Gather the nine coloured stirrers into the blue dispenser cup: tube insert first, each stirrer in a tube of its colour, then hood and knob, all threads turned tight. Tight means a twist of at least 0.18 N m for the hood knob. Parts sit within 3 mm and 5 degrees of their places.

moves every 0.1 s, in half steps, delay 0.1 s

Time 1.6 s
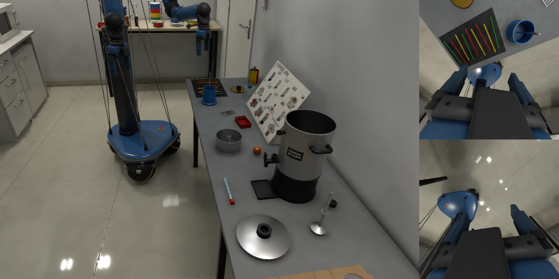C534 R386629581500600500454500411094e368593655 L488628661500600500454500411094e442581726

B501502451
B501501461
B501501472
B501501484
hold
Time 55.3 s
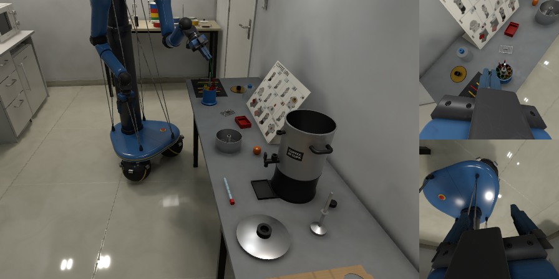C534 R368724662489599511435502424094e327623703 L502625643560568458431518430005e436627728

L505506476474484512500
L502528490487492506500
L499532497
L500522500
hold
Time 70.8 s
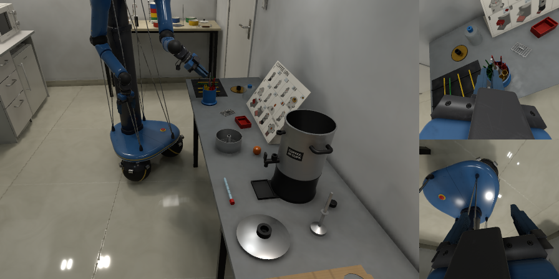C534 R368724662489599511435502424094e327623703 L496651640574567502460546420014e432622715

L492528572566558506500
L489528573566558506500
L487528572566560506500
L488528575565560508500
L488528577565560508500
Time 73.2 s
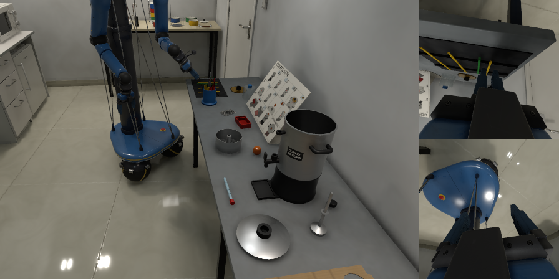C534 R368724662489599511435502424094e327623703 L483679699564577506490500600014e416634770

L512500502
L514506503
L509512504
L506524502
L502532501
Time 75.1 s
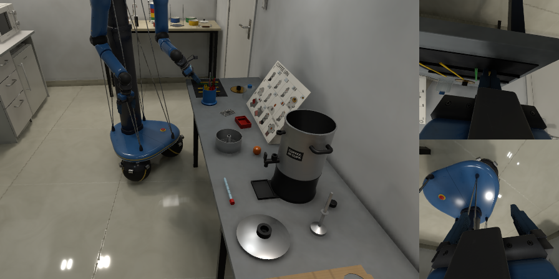C534 R368724662489599511435502424094e327623703 L485687700564577506490500600005e416634769

L500474494496498499500
L505458481485488499500
L512440462475476497500
L519424439461462496500
L523412419446452494500
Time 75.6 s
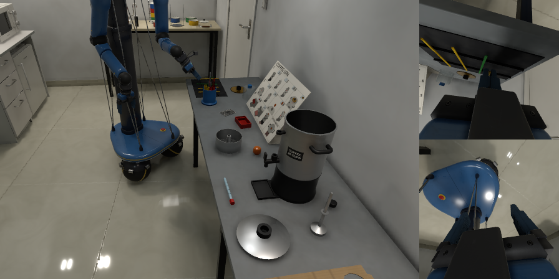C534 R368724662489599511435502424094e327623703 L487676694565576504477514596005e419634763

L524404409439446496500
L525400407434444498500
L524402411434444500500
L520404414434444500500
L518408415433444502500
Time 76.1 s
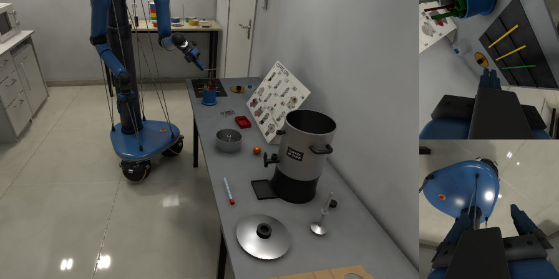C534 R368724662489599511435502424094e327623703 L494649669567574493438561549005e428632741

L515412416431444506500
L514416420431444508500
L512420423433446508500
L509424426432448510500
L508428430431448512500
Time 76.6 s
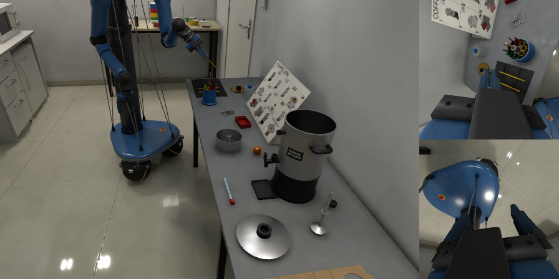C534 R368724662489599511435502424094e327623703 L498626647569570483429563469005e434624720

L504432433430448514500
L503436437430450516500
L502448445436456516500
L500466455445462515500
L498504471462472511500
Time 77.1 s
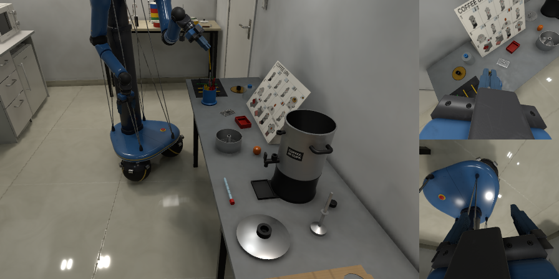C534 R368724662489599511435502424094e327623703 L499609630570566472451515414005e437616708

L499542485478484507500
L500574494490494503500
L501584498
L499568502
L499542502
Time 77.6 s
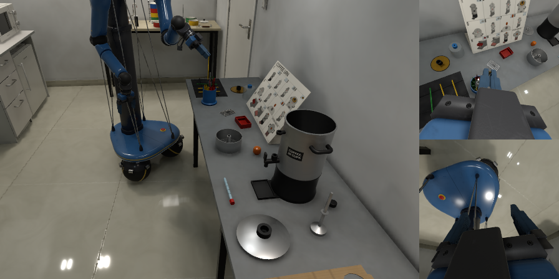C534 R368724662489599511435502424094e327623703 L499624626570564470461500408005e435621714

L498520499
hold
hold
hold
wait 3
L500502500
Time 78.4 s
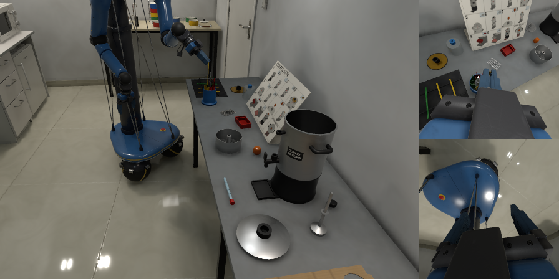C534 R368724662489599511435502424094e327623703 L498628626570564470460500408005e435621715

L498508499
L498524499
L500542500501500498500
L500560500
L500570500
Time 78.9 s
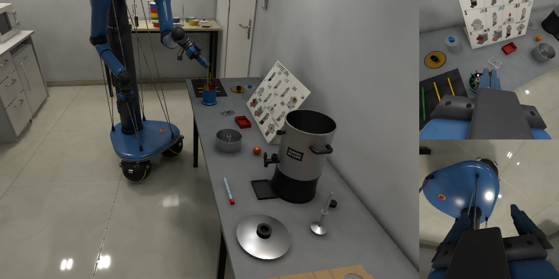C534 R368724662489599511435502424094e327623703 L498639626571564470461501408005e434623717

L500572500
L500568500
L500550500
L499530502500500500510
L499514502502500501509
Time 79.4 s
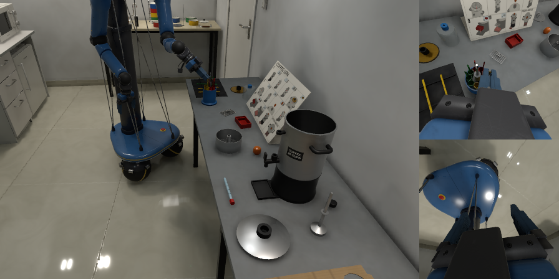C534 R368724662489599511435502424094e327623703 L498653626571564470461501408005e433624720

hold
hold
hold
hold
hold
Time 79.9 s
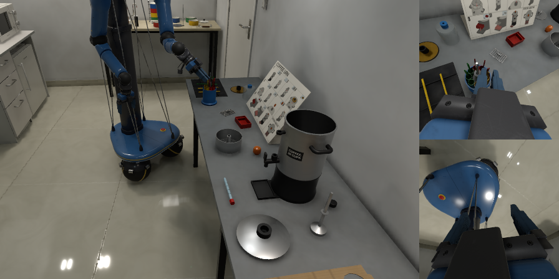C534 R368724662489599511435502424094e327623703 L498653626571564471460502408014e433624719

hold
hold
hold
hold
hold
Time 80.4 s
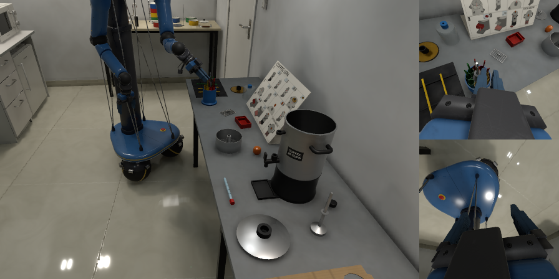C534 R368724662489599511435502424094e327623703 L498653626571564471460501408014e433624719

hold
hold
L492488503
L485476507
L477468510
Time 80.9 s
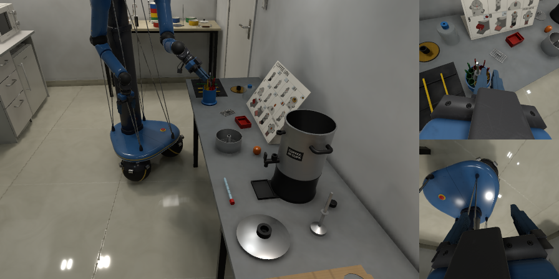C534 R368724662489599511435502424094e327623703 L497651627571564470460501408014e432624720

L476466512505504498500
L484484515519512495500
L491508518535522492500
L495524524552534488500
L493532529563544486500
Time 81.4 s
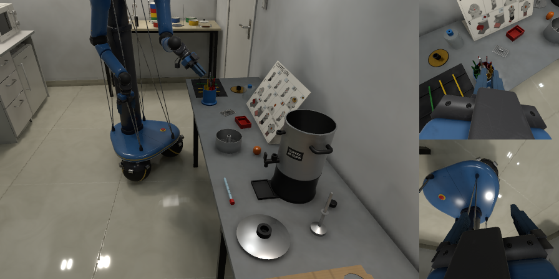C534 R368724662489599511435502424094e327623703 L493649632570567475447526420014e431626722

L492534533567550487500
L492532533569552488500
L493532536571552489500
L493534536572554491500
L491532535570554495500
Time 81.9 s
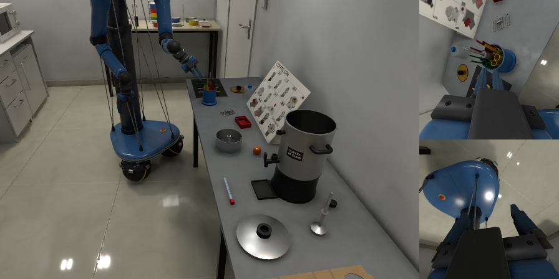C534 R368724662489599511435502424094e327623703 L490658641568572487427567486014e430627725

L491530535570554497500
L490530537569556499500
L490528537568556500500
L490528537568556502500
L490526537567558504500
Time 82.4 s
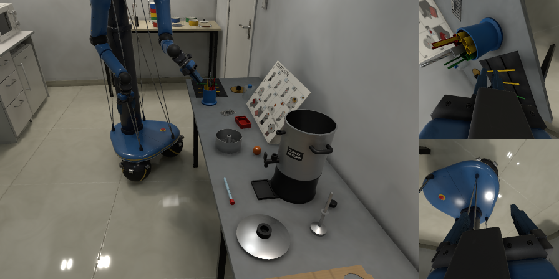C534 R368724662489599511435502424094e327623703 L488667651565576500442550564014e429628728

L490526537566556506500
L490526537562554507500
L492532531551546507500
L494536521538532506500
L496534511522518504500
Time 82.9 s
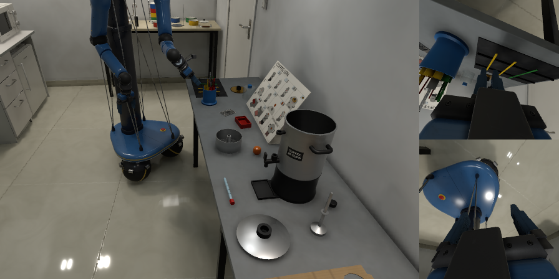C534 R368724662489599511435502424094e327623703 L485675660563577511478504597014e428629731

L499528504510508502500
L499516502
hold
hold
hold
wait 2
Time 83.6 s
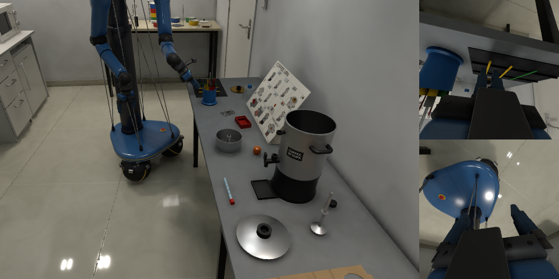C534 R368724662489599511435502424094e327623703 L485679660563577512481500598014e428629730

hold
L506500500
L512500502500502500500
L512506502
L508514501
L504524501
L500532500
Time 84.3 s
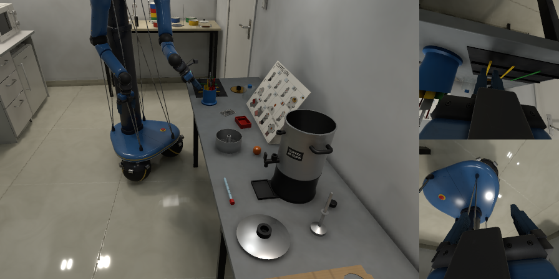C534 R368724662489599511435502424094e327623703 L488681661563577512482500598014e429629730

L500528500
L500518500
L500508500
hold
hold
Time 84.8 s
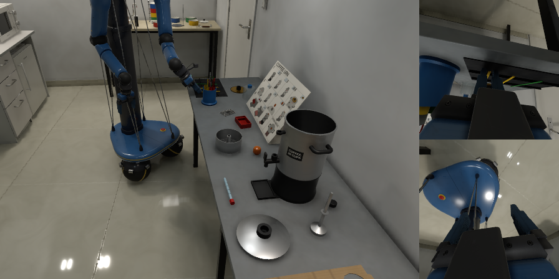C534 R368724662489599511435502424094e327623703 L488687661563577512482500598014e429629730

L499500502500500500486
hold
L500500500
hold
hold
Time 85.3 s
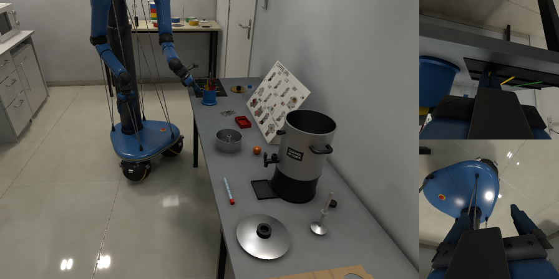C534 R368724662489599511435502424094e327623703 L488687661563577512482500598005e429629730

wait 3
L500490500497500501500
L498478499496498500500
L496468500487490501500
L494460500474480505500
L490456498459468508500
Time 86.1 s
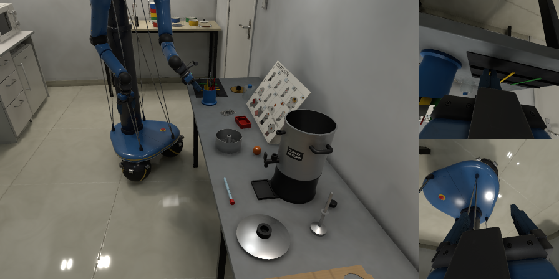C534 R368724662489599511435502424094e327623703 L487681661562578509477508597005e428630733

L487452495444458511500
L488446491439452515500
L492440486436450516500
L497434480437450519500
L502428473436450521500
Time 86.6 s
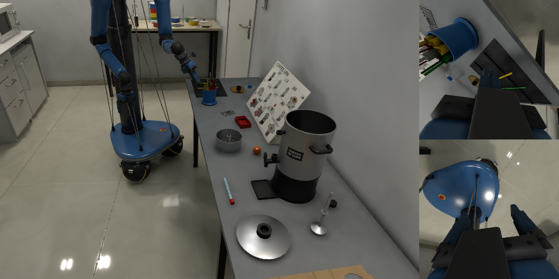C534 R368724662489599511435502424094e327623703 L484666658552585488438547562005e428632740

L507424464438450523500
L512420457439452526500
L519414451440456528500
L523410445439458530500
L529406442440458533500
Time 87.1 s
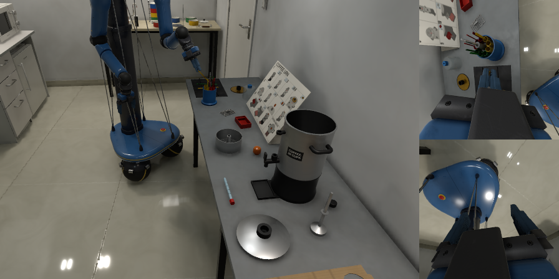C534 R368724662489599511435502424094e327623703 L487644647543581459411546497005e432630735

L531406441442460534500
L529412442447466533500
L526430450454474530500
L518470464468482522500
L510510478480488514500
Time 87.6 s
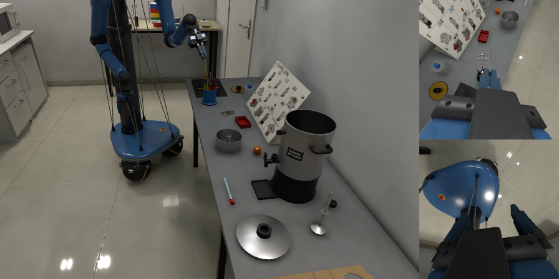C534 R368724662489599511435502424094e327623703 L495622632538567436411506454005e439626728

L505530491
L503530499
L499520502
hold
L500500500500500500500
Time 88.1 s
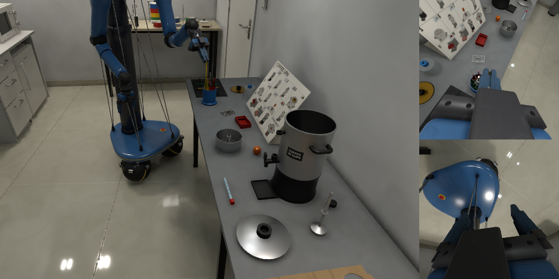C534 R368724662489599511435502424094e327623703 L496628630537564433413500451005e438628730

hold
L500500500
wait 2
L498502499
L496508499501500498500
L496524499
L498542499
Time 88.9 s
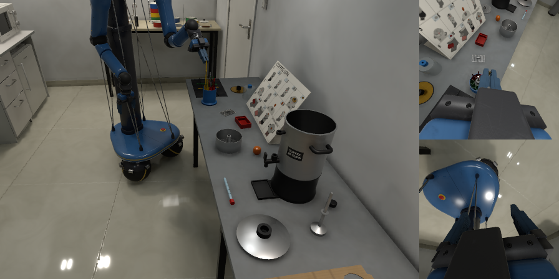C534 R368724662489599511435502424094e327623703 L496631630538564434413501451005e437628731

L498560499
L500570500
L500572500
L499568502
L499550502
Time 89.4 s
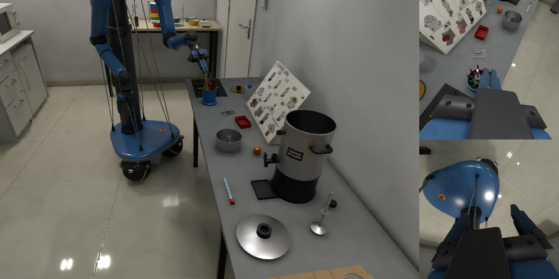C534 R368724662489599511435502424094e327623703 L495649630538564433413501451005e434630736

L500530500500500500510
L500514500500500500509
hold
hold
hold
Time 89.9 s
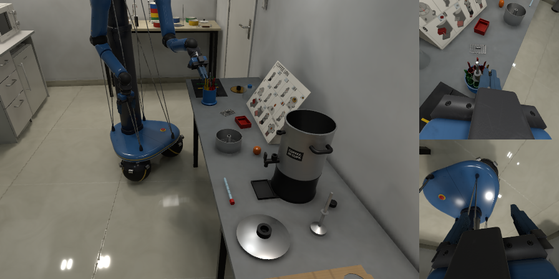C534 R368724662489599511435502424094e327623703 L496653630538564433413501451014e434630737

hold
hold
hold
hold
hold
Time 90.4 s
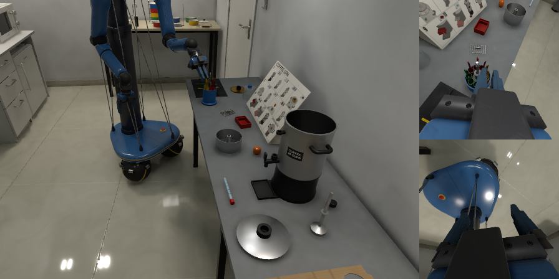C534 R368724662489599511435502424094e327623703 L495653630538564433413501451014e434630737

hold
hold
hold
hold
L495490507
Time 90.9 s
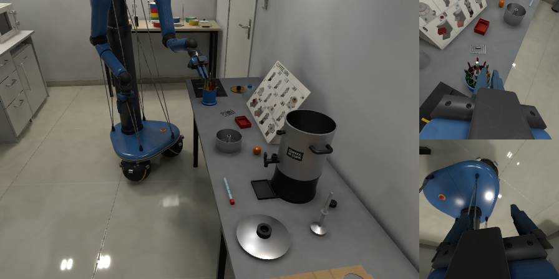C534 R368724662489599511435502424094e327623703 L496653630538564433413501451014e434630737

L490476515
L485458528501502498500
L479448537506504496500
L481470540518510487500
L482502536530518477500
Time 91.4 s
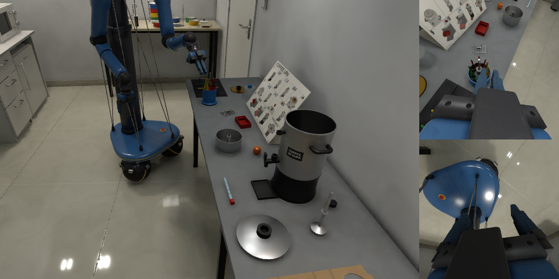C534 R368724662489599511435502424094e327623703 L492644637538565435412505453014e431632741

L487534534544528470500
L490554537555538463500
L489562541560542461500
L490560543563544464500
L491554546564546467500
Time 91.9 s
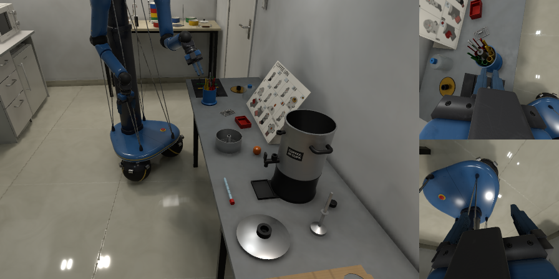C534 R368724662489599511435502424094e327623703 L488658648544580459413549502014e429632742

L490548548565548469500
L491542550566548472500
L493538551565548476500
L493532551565548480500
L493526553567546481500
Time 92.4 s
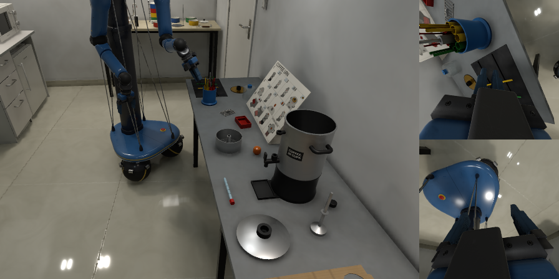C534 R368724662489599511435502424094e327623703 L486668661552584486439548563014e427632743

L491520552566544485500
L492518548563542488500
L496524539552534492500
L497530529539524493500
L498528516523514496500
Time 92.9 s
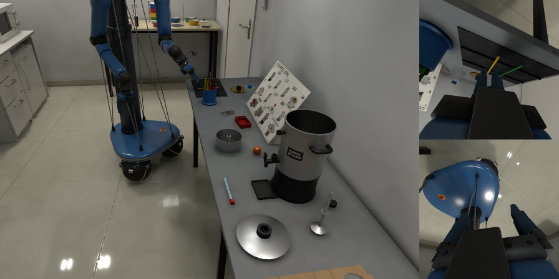C534 R368724662489599511435502424094e327623703 L484676674562577512476504597014e425633744

L498524506509506499500
L499514502
hold
L500500500
hold
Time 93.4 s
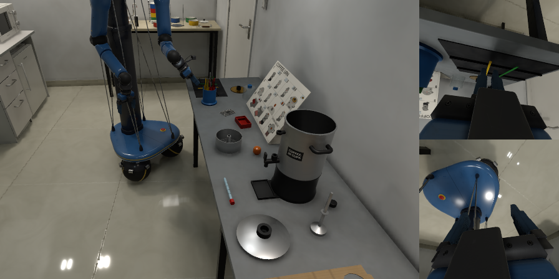C534 R368724662489599511435502424094e327623703 L484679675563577513479501598014e425633744

hold
hold
hold
hold
hold
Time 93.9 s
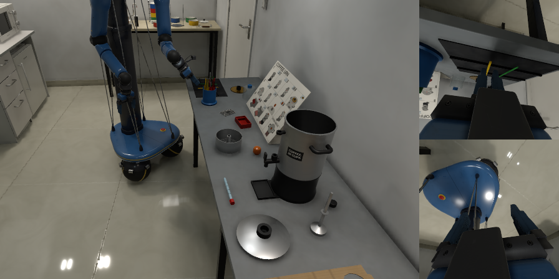C534 R368724662489599511435502424094e327623703 L484679675563577513479501598014e425633744

hold
hold
hold
hold
L506500502
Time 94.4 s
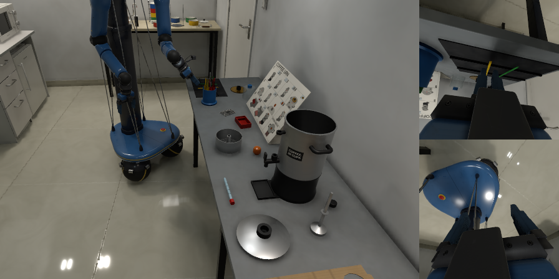C534 R368724662489599511435502424094e327623703 L484679675563577513479501598014e425633744

L512500502
L512506502
L510512502502498501500
L506524502
L502532501500500500500
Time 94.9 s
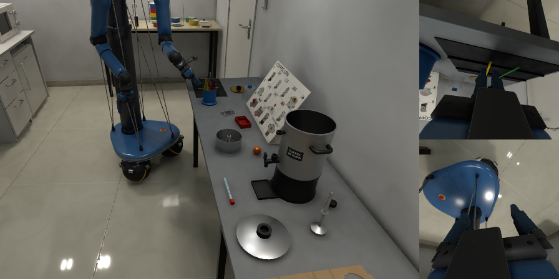C534 R368724662489599511435502424094e327623703 L487682675563577514478500598014e426633743

L500528500
L500518500
L497510501
hold
L500500500
